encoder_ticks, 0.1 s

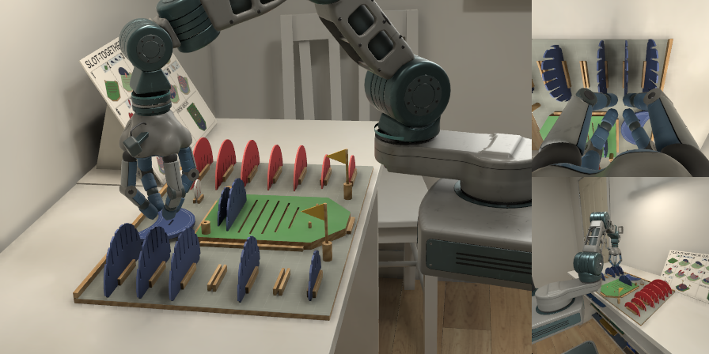R joints 1 -45 29 85 0 66 77, 540 298 881, 0 -1 -100, 84 -55 0, 19, tips 0 -19 157, 19 0 157, 0 19 157, -19 0 157. Torso joints 503. Base. Camera -162 1407 1426, 39 -84 -36, -91 -41 -5
2060,1536,2382,3010,2050,2804,2925,19,0,-19,157,19,0,157,0,19,157,-19,0,157,503,0,0,2048

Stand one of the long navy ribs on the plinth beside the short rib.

2021,1562,2419,2956,2050,2817,2937,19,0,-20,157,19,0,156,0,19,157,-19,0,157,503,0,0,2048
